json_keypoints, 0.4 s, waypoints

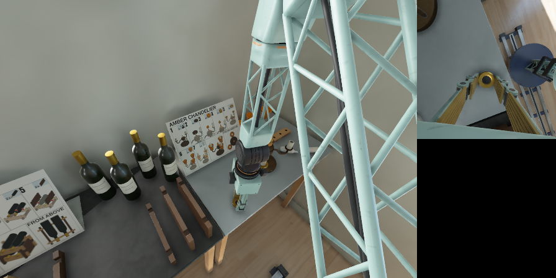R 458 206 28, 0 0 -100, -94 -33 0, 50. Base. Camera 59 233 780, 69 20 -69, 28 -96 0
{"arm": {"points": [458.5, 206.3, 148.3, 490.8, 218.1, 28.2, 425.2, 194.8, 28.5]}, "base": [0.0, 0.0, 0.000]}

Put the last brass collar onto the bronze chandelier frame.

{"arm": {"points": [471.7, 186.9, 204.0, 502.8, 198.4, 83.9, 439.8, 176.1, 84.0]}, "base": [0.2, -0.1, 0.000]}
